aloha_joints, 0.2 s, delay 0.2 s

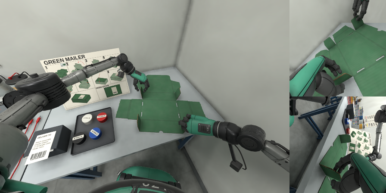R joints -18 63 -4 137 66 -38 -74, 374 -161 62, 65 5 -76, -9 100 0, 23, tips 15 26 124, 23 63 126, 6 65 125, -10 40 66, -21 39 60. L joints 79 31 -80 60 111 -66 -64, 580 105 64, -5 0 -100, -9 100 0, 27, tips 15 -25 124, 24 -66 126, 6 -67 125, -10 -40 66, -21 -39 60. Torso joints 259. Base. Head 8 42. Camera 129 12 511, 66 10 -75, 14 -99 -2
[1.375, 0.534, -1.399, 1.054, 1.934, -1.160, -1.112, 0.28, 0.015, -0.025, 0.124, 0.024, -0.066, 0.126, 0.006, -0.067, 0.125, -0.010, -0.040, 0.066, -0.021, -0.039, 0.060, -0.323, 1.102, -0.071, 2.400, 1.150, -0.663, -1.285, 0.24, 0.015, 0.026, 0.124, 0.023, 0.063, 0.126, 0.006, 0.065, 0.125, -0.010, 0.040, 0.066, -0.021, 0.039, 0.060, 0.259, 0.000, 0.000, 0.000, 0.140, 0.734]

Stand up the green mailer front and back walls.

[1.375, 0.534, -1.398, 1.055, 1.934, -1.160, -1.112, 0.14, 0.015, -0.030, 0.124, 0.024, -0.056, 0.126, 0.006, -0.059, 0.125, -0.010, -0.040, 0.066, -0.021, -0.039, 0.060, -0.323, 1.102, -0.071, 2.400, 1.150, -0.662, -1.286, 0.10, 0.015, 0.032, 0.124, 0.023, 0.054, 0.126, 0.006, 0.057, 0.125, -0.010, 0.040, 0.066, -0.021, 0.039, 0.060, 0.259, 0.000, 0.000, 0.000, 0.140, 0.734]
